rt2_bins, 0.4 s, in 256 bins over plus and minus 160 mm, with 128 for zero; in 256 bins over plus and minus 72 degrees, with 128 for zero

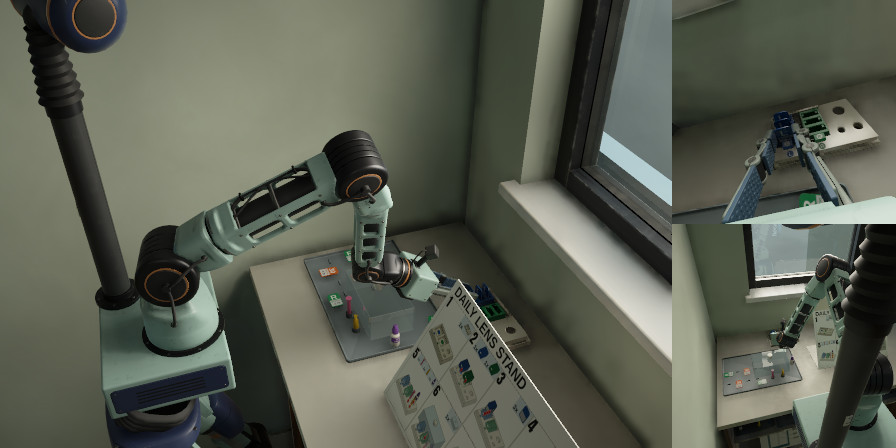R 652 97 64, 84 2 -55, 3 -100 0, 28. Base. Camera 63 -978 1110, 22 79 -58, 96 -29 -4

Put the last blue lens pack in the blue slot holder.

0 128 128 126 128 128 128 185 128 128 128
